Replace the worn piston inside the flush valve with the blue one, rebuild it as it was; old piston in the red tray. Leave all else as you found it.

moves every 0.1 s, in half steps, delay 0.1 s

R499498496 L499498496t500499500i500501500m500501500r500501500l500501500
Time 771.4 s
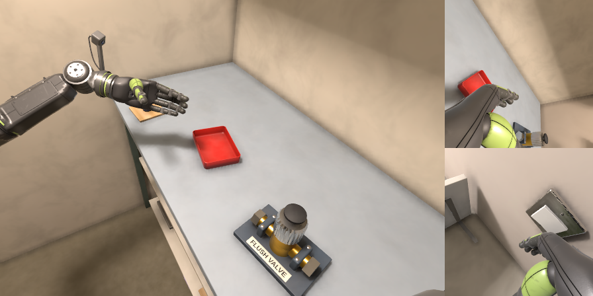C543 R570535273562506579577475441096t515488623i521606624m504606625r487607622l472604602e489604223 L471581377570495429433462436096t515512623i521394624m504394625r487393622l472396602e363599348

L500496494503498503500t500491501i500509501m500506500r500507500l500505503
L503494491509494510500t500490503i500505502m500503501
L508492487516490516500t500492501i500506501m500505500l500502501
L511492482520488523500i500504500m500504500r500505500l500503501
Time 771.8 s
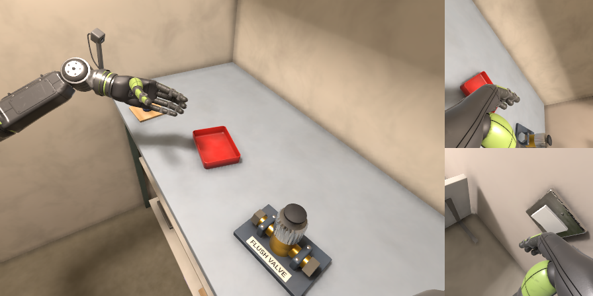C543 R570535273562507579577475442096t515488623i521606624m504606625r487607622l472604602e489604223 L472581376573501431437462432091t515504625i521400626m504398626r487399622l472400605e362598349

L510490480520488525500t500500499i500501499l500503502
L512490479520486525500m500504500
L512492479522486524500t500501499i500500499m500503500
L512494479522486524500t500491501i500506501m500503500r500501500
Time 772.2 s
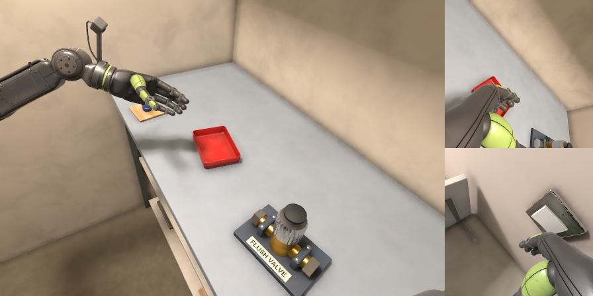C543 R570535273562506578577475441096t515488623i521606624m504606625r487607622l472604602e489604223 L474581373577526441452463421086t515503625i521402625m504403625r488403622l472404606e358590356

L514496479520486525500t501476501i500513502m500506500
L515494481522486524500t500494501i500503501m500502500
L515496481522486524500t500490500i500506500m500504500
L514498479520486525500t499514499i500493499m500497500
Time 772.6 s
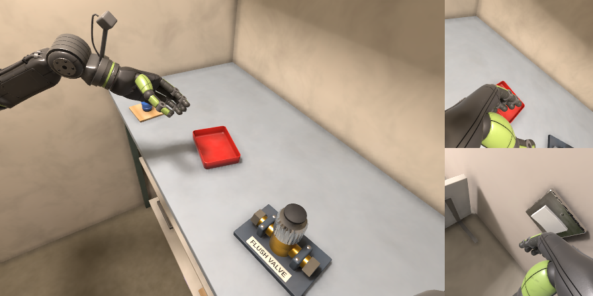C543 R570535273562507578577475441096t515488623i521606624m504606625r487607622l472604602e489604223 L477582370575549456467470411065t515489626i521410627m504407625r488404622l472403606e362584364

L514500479520486525500
L514500479522486524500i500494499
L515502481522486524500t500505499
L514502479521488527500
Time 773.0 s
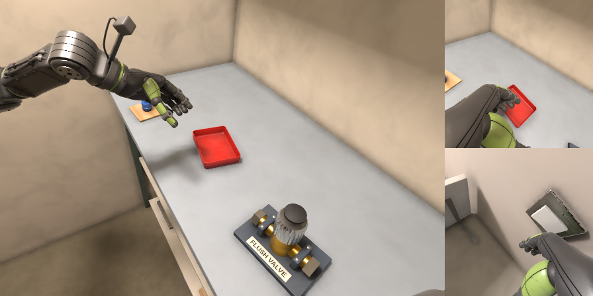C543 R570535273562507578577475441096t515488623i521606624m504606625r487607622l472604602e489604223 L480583367568568474483480403080t515500625i521405626m504405625r488404622l472403606e375579374

L512502479518490524500
L510502484516490518500
L505500490510494512500
L502498493
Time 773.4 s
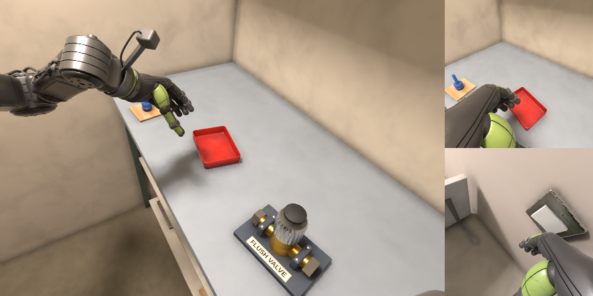C543 R570536273562507578577475441096t515488623i521606624m504606625r487607622l472604602e489604223 L483584364558580489493491401082t515502625i521405626m504405625r488404622l472403606e394582376

hold
hold
hold
hold
hold
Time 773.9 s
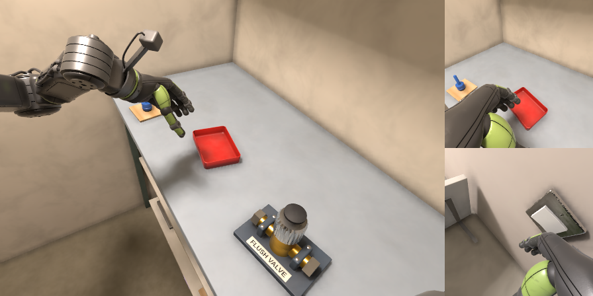C543 R570535273562507578577475441096t515488623i521606624m504606625r487607622l472604602e489604223 L483584364558581489494492401082t515502625i521405626m504405625r488404622l472403606e396582376

L499496496
hold
hold
L501498496
L519502486501508504500
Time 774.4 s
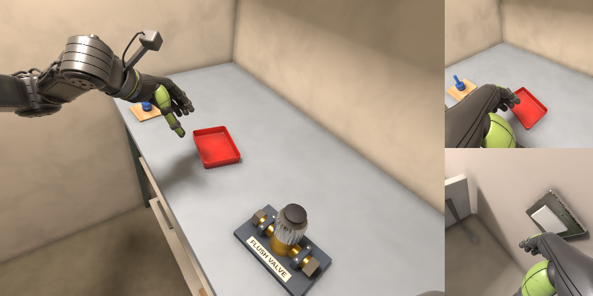C543 R570535273562507578577475441096t515488623i521606624m504606625r487607622l472604602e489604223 L483584364558581489493491401082t515502625i521405626m504405625r488404622l472403606e396582376

L540506473501518510500
L561510460502526514500
L576512449505530515500
L581510443505530517500
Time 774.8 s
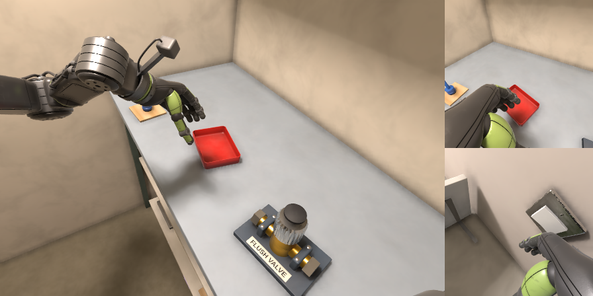C543 R570535273562507578577475441096t515488623i521606624m504606625r487607622l472604602e489604223 L491586358550585484482492402082t515502625i521405626m504405625r488404622l472403606e406583375

L579506439508530518500e598488478
L577506438510530520500e597480474
L576504434512528519500e595478464
L575504430512528519500e593476456
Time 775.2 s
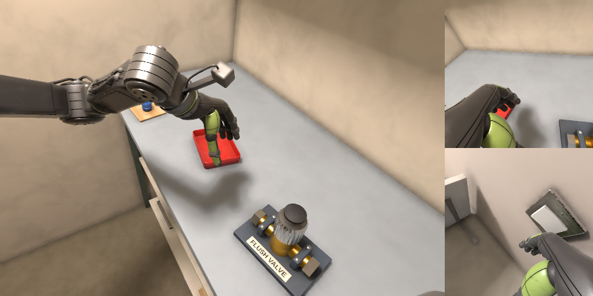C543 R570536273562507578577475441096t515488623i521606624m504606625r487607622l472604602e489604223 L508589346533592479461493408082t515502625i521405626m504405625r488404622l472403606e427581369

L574502429514528519500e591472450
L573502427516526518500e588468445
L572500423517526515500e584458442
L570500421517526515500e578440448
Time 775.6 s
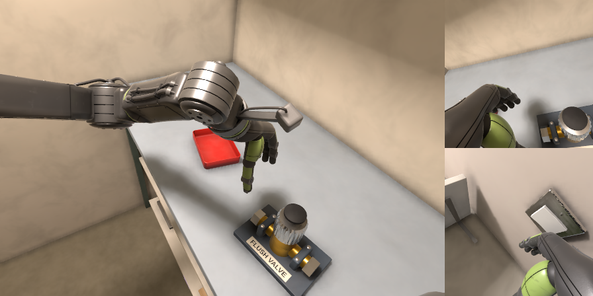C543 R570536273562507578577475441096t515488623i521606624m504606625r487607622l472604602e489604223 L524590330514598485444495417082t515502625i521405626m504405625r488404622l472403606e448575358

L566500425519526513500e572426450
L557498440516522510500e556440451
L541496458513516507500e538464454
L520496477507510502500
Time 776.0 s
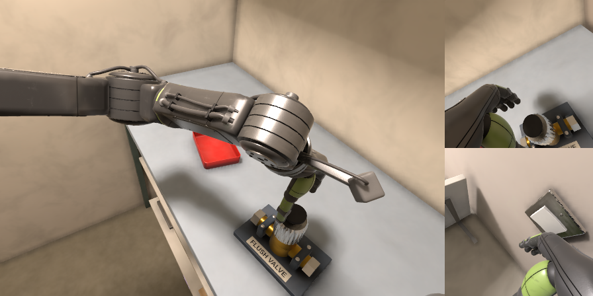C543 R570535273562506578577475441096t515488623i521606624m504606625r487607622l472604602e489604223 L539590315501600497430499429082t515502625i521405626m504405625r488404622l472403606e463561347

hold
hold
hold
hold
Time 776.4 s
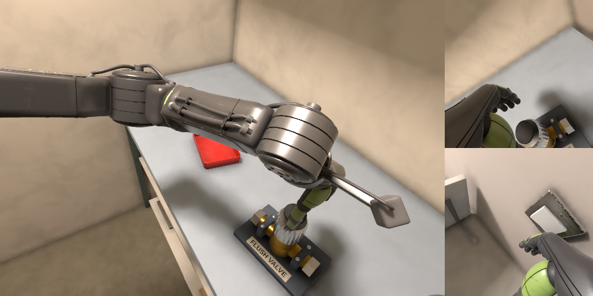C543 R570536273562506579577475441096t515488623i521606624m504606625r487607622l472604602e489604223 L542590313500600501427500432082t515502625i521405626m504405625r488404622l472403606e465559344

hold
hold
L497498503
hold
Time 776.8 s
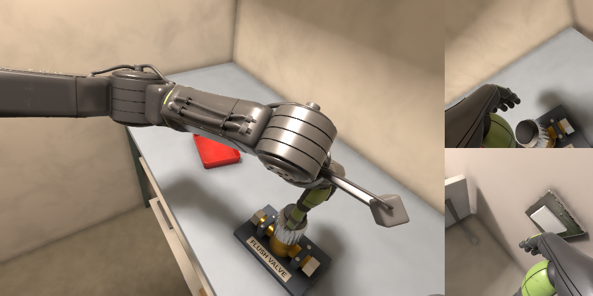C543 R570536273562506579577475441096t515488623i521606624m504606625r487607622l472604602e489604223 L542590313500600501427500432082t515502625i521405626m504405625r488404622l472403606e465560344

hold
hold
L491514505t500498500i500501500m500501500r500503500l501502501
L484530509t501487501i500507501m500504500
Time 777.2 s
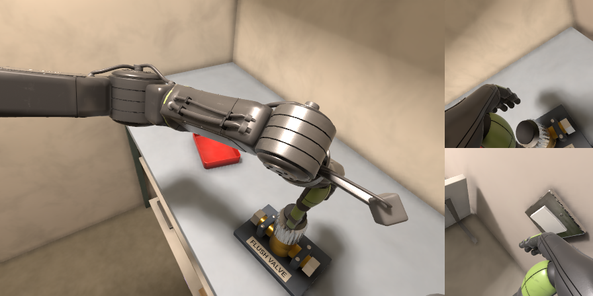C543 R570536273562506578577475441096t515488623i521606624m504606625r487607622l472604602e489604223 L542590313500600500427500432082t515501625i521405626m504405625r488404622l472403606e465560344

L481544512t500496500i500502500m500501500
L484548509t501485501i500508501m500505500
L489550506t500499500i500501500m500502500
L494544502t500506499i500498499m500501500
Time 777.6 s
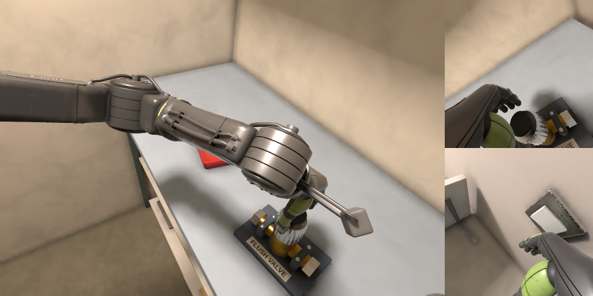C543 R570536273562506579577475441096t515488623i521606624m504606625r487607622l472604602e489604223 L539601315500600500427500432066t515490626i521411626m504408625r488407621l473405607e462565346

L498530501
L498518501t500507499
Li500499500m500499500
hold
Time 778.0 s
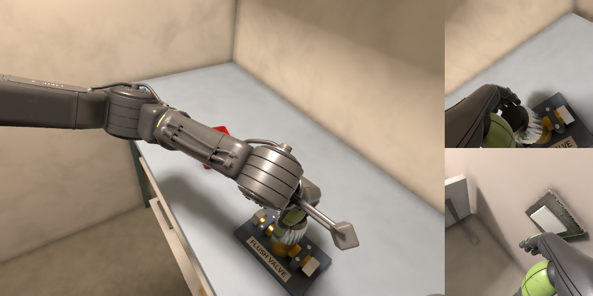C543 R570536273562506578577475441096t515488623i521606624m504606625r487607622l472604602e489604223 L538607315500600500427500432075t515498624i521408625m504408625r488407622l473405607e460569346

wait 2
L498500501500498500500t500494500i500506500m500506500r500506500l500505502
Lt500488500i500512500m500512500r500512500l500511502
L497500499500498500500t500488500i500512500m500512500r500512500l500511502
L498498501500496500500t500489500i500512500m500512500r500512500l500512500
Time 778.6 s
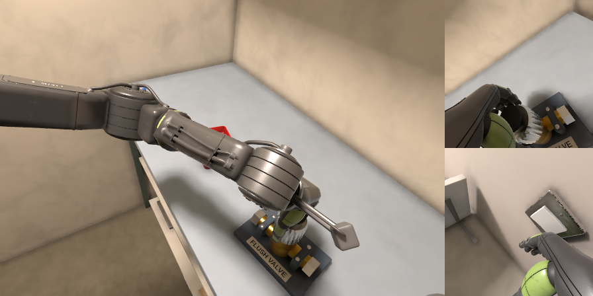C543 R570536273562506578577475441096t515488623i521606624m504606625r487607622l472604602e489604223 L539607315500600500427500431060t515491625i521416625m504416626r488415622l473414610e460569346

L498498501500490500500t500490500i500499500m500503500r500506500l500509500
L496498499500478500500t500491499i500505499m500502499l500503500e512494484
L496500499500444500500t502478496i499511498m500505498
L497500499500416500500t504470493i499519497m500510497e544468432
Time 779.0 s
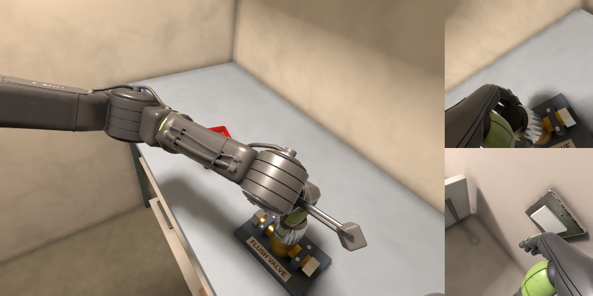C543 R570536273562506578577475441096t515488623i521606624m504606625r487607622l472604602e489604223 L539607315500600500434500425053t514486625i521418625m504418626r488423622l473423610e461569344

L499498498500424500500t506470493m500509498e543452443
L498498501500448500500t510469493i498522497m500514498r500504500l500503500e530460461
L496496501500472500500t512469493
Lt512469492
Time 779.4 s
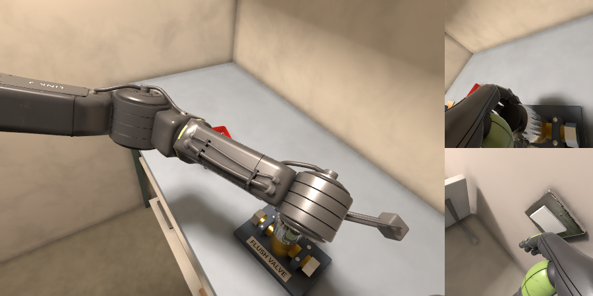C543 R570536273562506578577475441096t515488623i521606624m504606625r487607622l472604602e489604223 L539608315500600500479500402050t509484624i522419625m504419625r488424622l473422610e469562333

hold
hold
L500498500500502500500t505475495i499517498m500508498e503492501
L498498501500506500500t501492499i500506499m500503499e500488508
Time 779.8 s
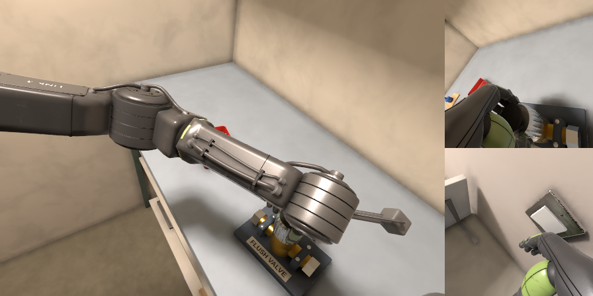C543 R570535273562506579577475441096t515488623i521606624m504606625r487607622l472604602e489604223 L538607315500600500483500401050t515484624i521418626m503421626r488427622l473425610e469561332

L498498501500514500500t499501500i500499500m500499500r500499500l500499500e499484517
L500498500499526498500t498503500i500497500m501497500r500496500l500496500e498480528
L499496498499554498500t498505500i500496500m501495500r500494500l500494500e486476555
L497496499500584500500t499511500i500491500m501491500r500487500l500487500
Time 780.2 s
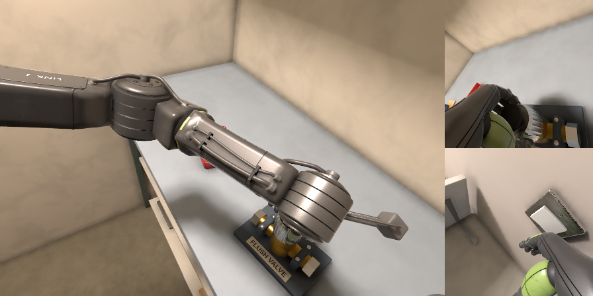C543 R570536273562507579577475441096t515488623i521606624m504606625r487607622l472604602e489604223 L539607315500600501468501405055t515487624i521415626m503418626r488425622l473422610e468557340

L496496501498598501500t500508500i500494500m501492500r500488500
L496498501497598499500t501504500i500499500m500497500l500493499
L498496501499598498500i500503500
L500496500499600498500l500499500
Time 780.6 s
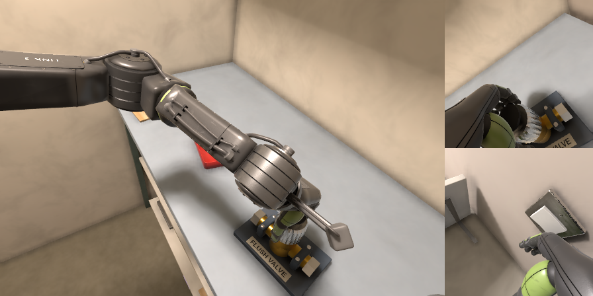C543 R570536273562506579577475442096t515488623i521606624m504606625r487607622l472604602e489604223 L538608315499600500418500442071t514495625i521409626m504410626r488413622l472411609e461555353

L501496502499598498500m500501500
L500496500499596498500e472476538
L500496500499584496500e489454524
L501494502497572497500e499458511
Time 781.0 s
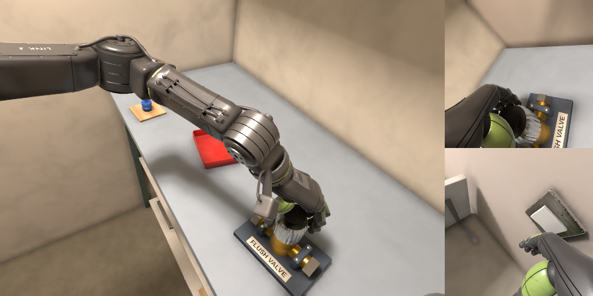C543 R570536273562506578577475441096t515488623i521606624m504606625r487607622l472604602e489604223 L538608315499600501402499521068t515495625i521412626m504412626r488412622l472410609e453550365

L503494501499566498500
L503496501499566498500
L498500501500568500500
L498498501500570500500
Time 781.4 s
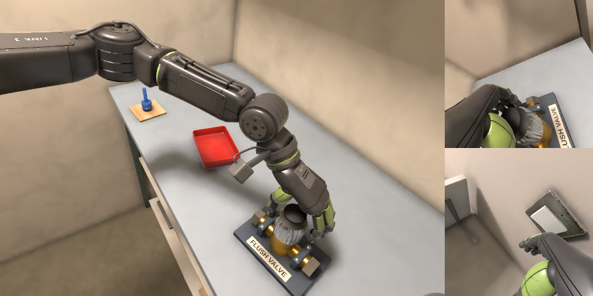C543 R570535273562506578577475441096t515488623i521606624m504606625r487607622l472604602e489604223 L539607315500600500425500566068t515495625i521412626m504412626r488412622l472410609e455551363

L498498501499576498500
L499500498501584497500
L499500498502578499500
L497500497500566500500
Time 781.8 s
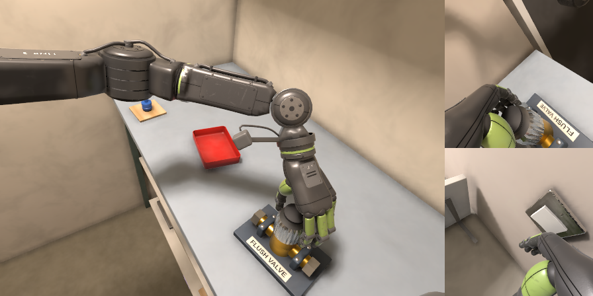C543 R570536273562507578577475441096t515488623i521606624m504606625r487607622l472604602e489604223 L539608315500600500467500594068t515495625i521412626m504412626r488412622l472410609e461554353

L496498499499546498500
L494498500502522499500
hold
hold
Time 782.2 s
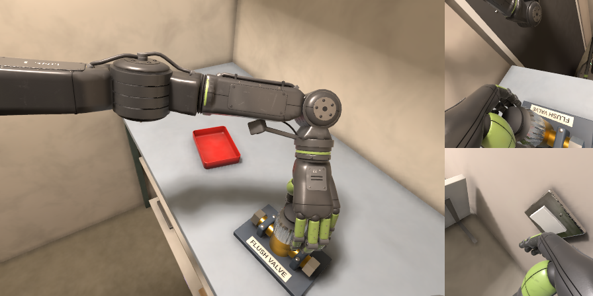C543 R570536273562506578577475441096t515488623i521606624m504606625r487607622l472604602e489604223 L539608315500600500502500600068t515495625i521412626m504412626r488412622l472410609e469552338

L497498503
hold
hold
L496496499500498500500t500490500i500510500m500511500r500511500l500510500
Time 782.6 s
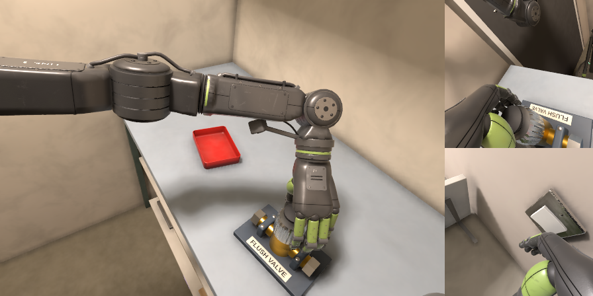C543 R570536273562506579577475441096t515488623i521606624m504606625r487607622l472604602e489604223 L539608315500600501502499600068t515495625i521412626m504412626r488412622l472410609e470552338

L496496501500494500500t500489500i500511500m500512500r500512500l500511500
L494498502499486498500t500489500i500511500m500512500r500512500l500510500
L496498499499474498500t500503500i500501500r500505500e478506549
L496496499500452500500t501496499i500503499m500502499r500504500l500504500
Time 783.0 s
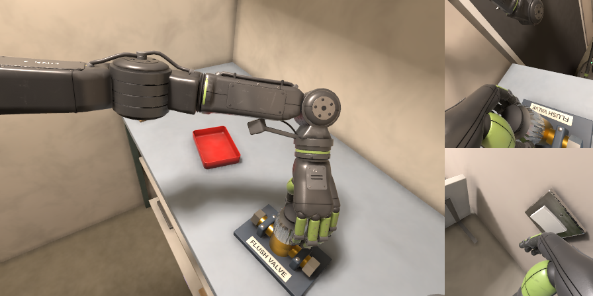C543 R570536273562506579577475441096t515488623i521606624m504606625r487607622l472604602e489604223 L539608315500600501496499600053t514490625i521420626m504423626r488423622l472421609e468553342

L496496501500432500500t503482498i500509498m500504498e454496581
L494496502498426501500t503468495i500515498m500506498
L496496499498426501500t505466493i499516497m500509497
L495496497500428500500t506466492i499520496m501512497r500503500l500503500
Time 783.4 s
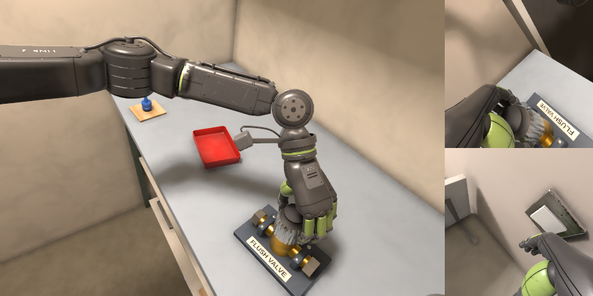C543 R570536273562507579577475442096t515488623i521606624m504606625r487607622l472604602e489604223 L539608316500600501453499588051t513488624i521421625m504423625r488427622l472425609e459552358

L496494495499430498500m501513497e482458529
L496496493499432498500i500521496l500503500
L494496494498434501500e494484508
L493496492498434501500e496522501
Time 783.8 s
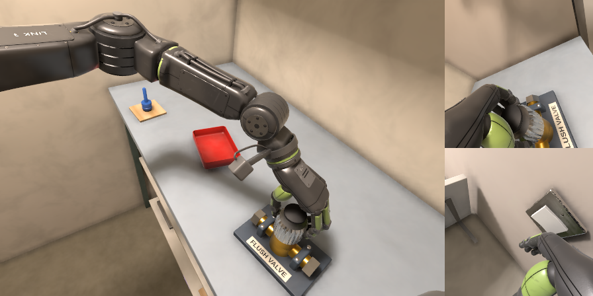C543 R570535273562506579577475442096t515488623i521606624m504606625r487607622l472604602e489604223 L539608316500600501412500547050t513486624i521421625m504422626r488430622l472428609e453544365

L495496491501426502500e503550489
L496496493501414502500e515548474
L496496493500404500500e531526459
L495496491501396502500t508468493i498522496
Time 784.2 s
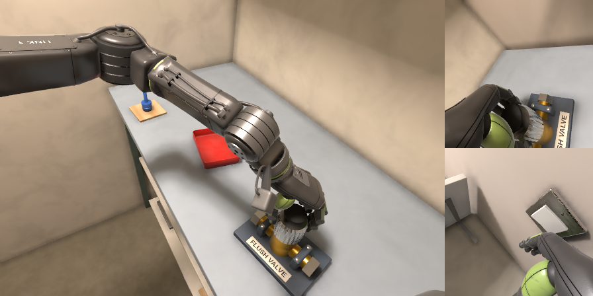C543 R570536273562507579577475442096t515488623i521606624m504606625r487607622l472604602e489604223 L539608316500600500400500498050t512486624i522421625m504422626r488430622l472428609e454551363

L496498493501394502500
L498498492501392502500e555510414
L498498492501392502500e557498402
L498498492501394504500e549502396
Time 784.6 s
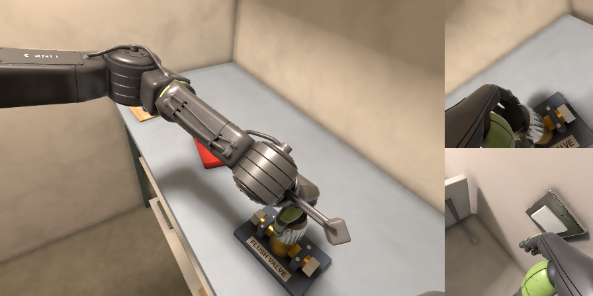C543 R570535273562506578577475441096t515488623i521606624m504606625r487607622l472604602e489604223 L538607316501600500431500427050t515486624i520420625m504422626r488430622l472428609e463554350

L498498494501410504500e536504407
L496498495501436502500e525494431
L496498495500466500500
L499498496498486501500t503468492
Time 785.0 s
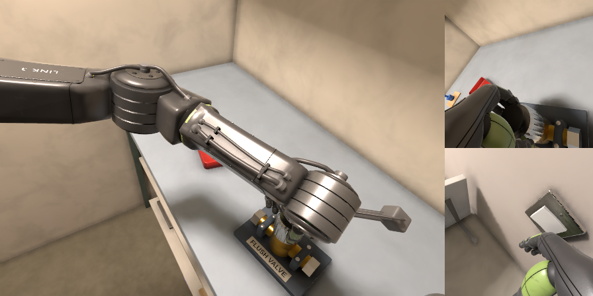C543 R570535273562506578577475441096t515488623i521606624m504606625r487607622l472604602e489604223 L538607316501600501492501400050t517486625i520420625m504423626r488430622l472428609e472553332

hold
hold
L498498501500500500500
hold
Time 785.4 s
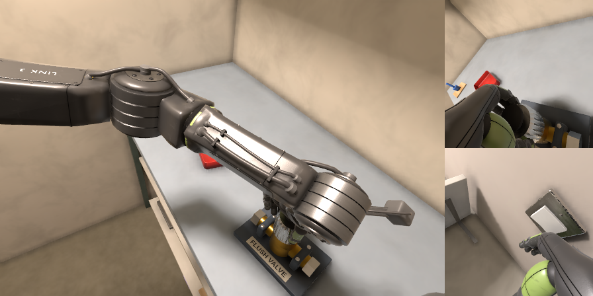C543 R570536273562506578577475441096t515488623i521606624m504606625r487607622l472604602e489604223 L538607316501600500496500400050t516486624i520420625m504423626r488430622l472428609e472553331

Lt502468492
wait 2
L497498499498502501500t501482497i500513498m500507498
L499498496499506503500t500498500i500501500m500501500
L499498496501514502500t500502500i500498500m500498500r500498500l500498500
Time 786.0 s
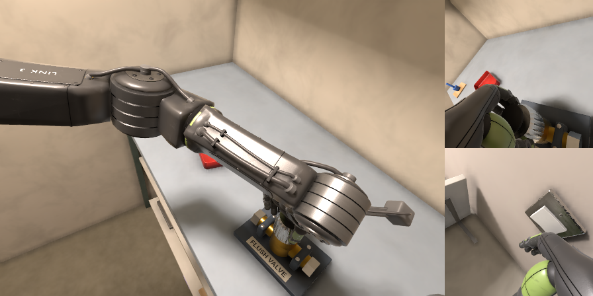C543 R570536273562506578577475441096t515488623i521606624m504606625r487607622l472604602e489604223 L538607316501600500495500400050t516487624i520420625m503423626r488430622l472428609e472553331

L499498496500526500500t500504500i500496500m500496500r500495500l500495500
L499498498498558501500t500510500i500492500m501492500r500488500l500486500
L498496501500588500500i500490500m501490500r500487500l501486500e469488583
L496496501499602498500t499505500i501493500m501491499r500487500
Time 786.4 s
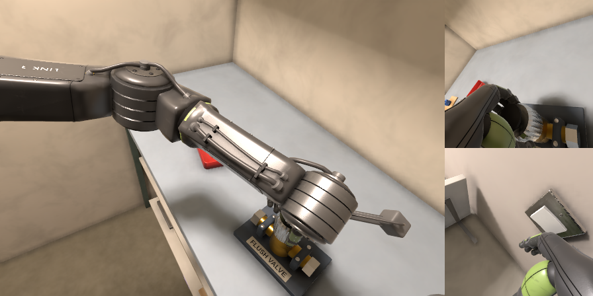C543 R570536273562506579577475441096t515488623i521606624m504606625r487607622l472604602e489604223 L538607315500600500472500404060t516491625i520414626m503417626r488424622l472422610e470553337

L496496501499606498500t499500500i501501500m500497500
L498496501499606498500m500501500l500499500e453486578
L498496501499602498500t500498500i500504500m500503500l500499500
L498496501499596498500l500498500
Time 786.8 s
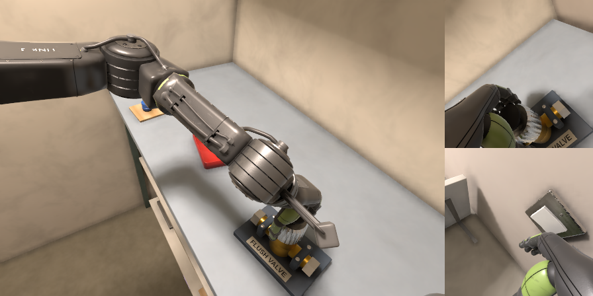C543 R570535273562506579577475442096t515488623i521606624m504606625r487607622l472604602e489604223 L538607315500600501408500461069t515495625i521411626m504411626r488412622l473412609e458549359

L500498500499590498500e468484539
L501498502500582500500l500499500
L501496504500572500500
L501496502497568499500
